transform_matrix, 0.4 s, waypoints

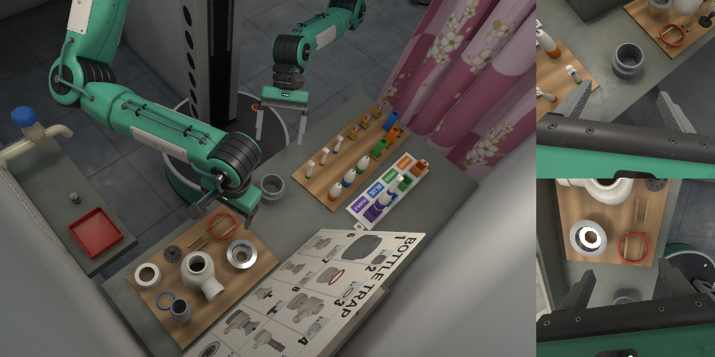R 588 -327 934, -1 -2 -100, -88 -47 1, 88. L 460 -115 914, 58 -41 -71, -57 -82 0, 92. Base. Camera 887 -514 1696, -37 34 -86, 52 85 11
right matrix: 0.468 -0.884 -0.005 0.588 -0.884 -0.468 -0.016 -0.327 0.011 0.012 -1.000 0.934; gripper: 0.088
left matrix: 0.583 -0.572 0.578 0.460 -0.402 -0.821 -0.406 -0.115 0.706 0.004 -0.708 0.914; gripper: 0.092
base: 0.000 0.000 0.000

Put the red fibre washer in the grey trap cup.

right matrix: 0.594 -0.805 -0.005 0.570 -0.805 -0.594 -0.009 -0.329 0.004 0.009 -1.000 0.856
left matrix: 0.566 -0.569 0.597 0.462 -0.388 -0.822 -0.417 -0.120 0.728 0.004 -0.686 0.905
